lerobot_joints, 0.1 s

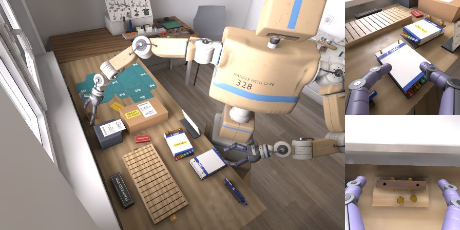R joints 84 87 -129 50 -20 15 -150, 265 -840 56, 35 -36 -87, -71 -70 0, 124, tips 0 -71 146, 0 70 147. L joints 47 26 -71 103 -37 -11 141, 345 -64 104, 10 -86 -50, -99 -11 0, 47, tips 0 38 146, 0 -26 147. Torso joints 427. Base. Camera 926 -235 914, -68 -13 -72, -25 96 7
{"right_j1.pos": 84.4, "right_j2.pos": 87.1, "right_j3.pos": -129.3, "right_j4.pos": 50.3, "right_j5.pos": -20.3, "right_j6.pos": 14.9, "right_j7.pos": -150.0, "right_grip.pos": 99, "right_thumb_x.pos": 0.0, "right_thumb_y.pos": -70.9, "right_thumb_z.pos": 146.2, "right_index_x.pos": 0.0, "right_index_y.pos": 70.0, "right_index_z.pos": 146.6, "left_j1.pos": 47.3, "left_j2.pos": 25.5, "left_j3.pos": -70.7, "left_j4.pos": 102.7, "left_j5.pos": -36.6, "left_j6.pos": -11.0, "left_j7.pos": 140.5, "left_grip.pos": 38, "left_thumb_x.pos": 0.0, "left_thumb_y.pos": 37.8, "left_thumb_z.pos": 146.2, "left_index_x.pos": 0.0, "left_index_y.pos": -26.2, "left_index_z.pos": 147.1, "t1.pos": 426.6, "forward.pos": 0.0, "left.pos": 0.0, "turn_left.pos": 0.0}

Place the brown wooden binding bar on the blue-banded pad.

{"right_j1.pos": 83.7, "right_j2.pos": 86.5, "right_j3.pos": -129.7, "right_j4.pos": 49.7, "right_j5.pos": -19.7, "right_j6.pos": 15.5, "right_j7.pos": -149.6, "right_grip.pos": 99, "right_thumb_x.pos": 0.0, "right_thumb_y.pos": -71.0, "right_thumb_z.pos": 146.1, "right_index_x.pos": 0.0, "right_index_y.pos": 69.7, "right_index_z.pos": 146.8, "left_j1.pos": 47.3, "left_j2.pos": 25.6, "left_j3.pos": -70.7, "left_j4.pos": 102.8, "left_j5.pos": -36.6, "left_j6.pos": -11.0, "left_j7.pos": 140.6, "left_grip.pos": 25, "left_thumb_x.pos": 0.0, "left_thumb_y.pos": 25.6, "left_thumb_z.pos": 146.2, "left_index_x.pos": 0.0, "left_index_y.pos": -21.6, "left_index_z.pos": 147.1, "t1.pos": 426.6, "forward.pos": -0.1, "left.pos": -0.1, "turn_left.pos": 0.0}
